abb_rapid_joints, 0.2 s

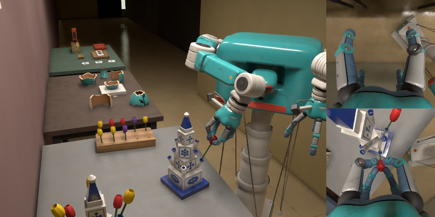R joints 100 11 -84 49 85 -103 -66, 549 -67 193, 8 -42 -90, -50 77 -40, 17, tips 0 -15 123, 15 0 123, 0 16 123, -15 0 123. L joints 90 52 -70 84 -82 96 -39, 521 218 249, 0 0 -100, 0 -100 0, 126, tips 0 73 123, 73 0 123, 0 -73 123, -73 0 123. Torso joints 458. Base. Camera 1396 175 679, -82 -41 -40, -45 89 0
T_ROB_R: MoveAbsJ [99.7,11.2,-84.2,49.0,84.8,-103.0,-66.1], vmax, fine, tool0;
T_ROB_R: g_MoveTo 17.5;
T_ROB_R: Set_thumb [0.0,-15.1,122.7];
T_ROB_R: Set_index [15.2,0.0,122.5];
T_ROB_R: Set_middle [0.0,15.8,123.1];
T_ROB_R: Set_ring [-14.8,0.0,122.7];
T_ROB_L: MoveAbsJ [90.4,52.0,-69.8,83.5,-81.6,96.4,-38.9], vmax, fine, tool0;
T_ROB_L: g_MoveTo 126.1;
T_ROB_L: Set_thumb [0.0,72.7,123.1];
T_ROB_L: Set_index [72.8,0.0,123.1];
T_ROB_L: Set_middle [0.0,-72.8,123.1];
T_ROB_L: Set_ring [-72.8,0.0,123.1];
Set_torso [457.8];
Set_base [0.0,0.0,0.0];

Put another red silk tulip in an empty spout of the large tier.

T_ROB_R: MoveAbsJ [98.4,11.7,-84.6,50.0,84.1,-101.9,-65.7], vmax, fine, tool0;
T_ROB_R: g_MoveTo 2.7;
T_ROB_R: Set_thumb [0.0,-12.9,121.7];
T_ROB_R: Set_index [11.1,0.0,120.8];
T_ROB_R: Set_middle [0.0,11.9,121.4];
T_ROB_R: Set_ring [-10.7,0.0,120.9];
Set_base [-0.1,0.0,0.0];
